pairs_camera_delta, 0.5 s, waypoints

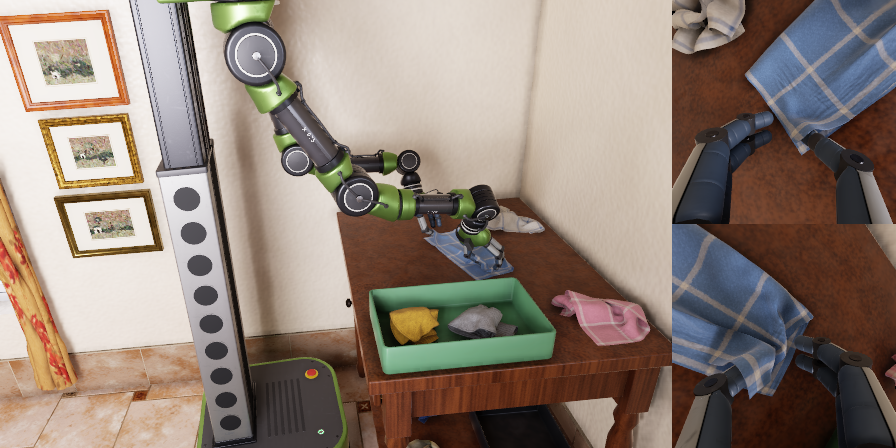R 436 110 1436, 53 70 48, 73 -8 -68, 24, tips 0 -21 146, 12 20 146, -12 20 146. L 321 12 1653, 53 69 48, -33 70 -64, 24, tips 0 21 146, 12 -20 147, -12 -20 147. Base. Camera 1542, -5 -90 -43

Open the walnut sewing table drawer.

R: position x=+7 y=+9 z=-34 grip=+2 thumb thumb_x=+0 thumb_y=-2 thumb_z=+0 index index_x=+0 index_y=+2 index_z=+0 middle middle_x=+0 middle_y=+2 middle_z=+0 | L: position x=-16 y=-18 z=+26 grip=+2 thumb thumb_x=+0 thumb_y=+2 thumb_z=+0 index index_x=+0 index_y=-2 index_z=+0 middle middle_x=+0 middle_y=-2 middle_z=+0 | base forward=+0 left=+0 turn_left=+0.0
